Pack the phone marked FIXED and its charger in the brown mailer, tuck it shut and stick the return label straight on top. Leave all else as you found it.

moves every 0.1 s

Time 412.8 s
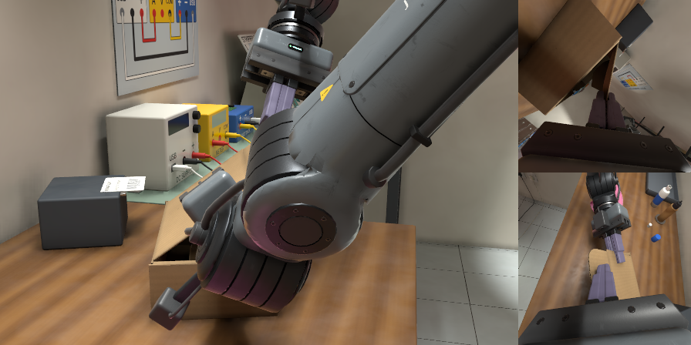C515 R503535406477577440406466493000e515456521 L489550401483516597441419503007e547471317

R517514492
R514519499500500500500
R511520500
R507520500
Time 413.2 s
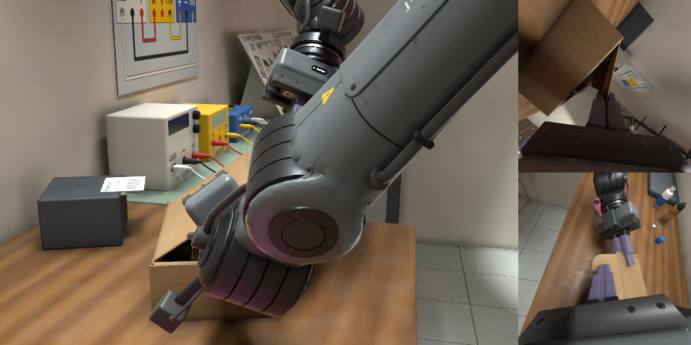C515 R507541404474575440407463494000e517461518 L489550401483516597443418503007e547471317

R502520500
R497520500
R492518500
R489515501
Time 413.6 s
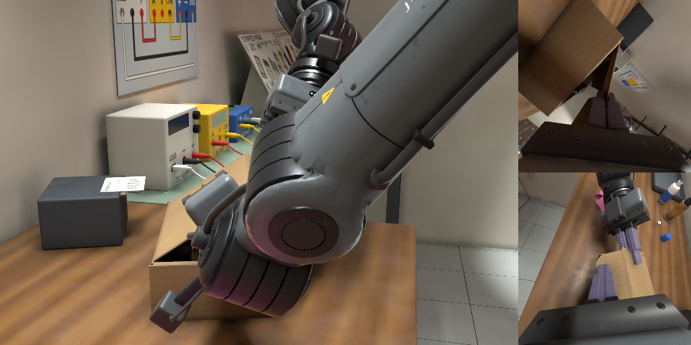C515 R507547403474575439407463494000e518463516 L489550401483516597443418503007e546471317

R488512501 L498499502500499499500
R490512501 L499501502500499503500
R493513501 L502504502500500507500
R497514501 L505507502500500509500
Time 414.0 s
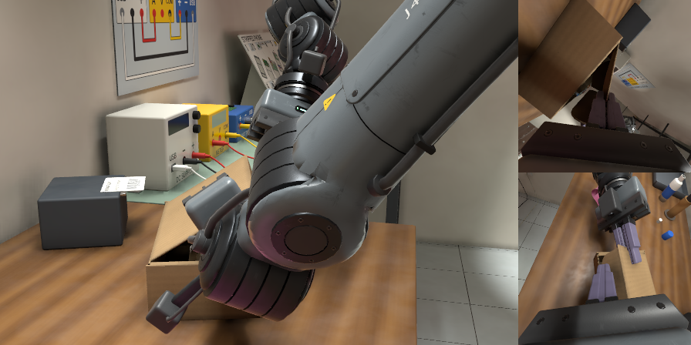C515 R503552403475575439407464493000e519464514 L489551401482515597448415504007e547472318

R499514501 L506508502499500511500
R502512502 L506509502499500512500
R505509502 L505509502499500512500
R504505501 L505508502499500510500
